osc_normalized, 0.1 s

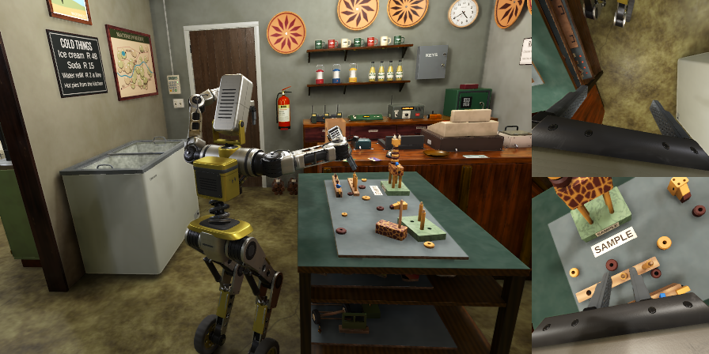R 548 -420 139, 10 -49 -87, -98 -20 0, 32. L 448 191 368, 0 0 -100, 0 100 0, 110. Base. Camera -1117 -907 635, 81 50 -30, 52 -86 -5

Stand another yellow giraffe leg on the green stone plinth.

[-0.005, -0.004, -0.044, 0.000, 0.000, 0.000, 0.42, 0.000, 0.000, 0.000, 0.000, 0.000, 0.000, -1.00, 0.000, 0.000, 0.000]
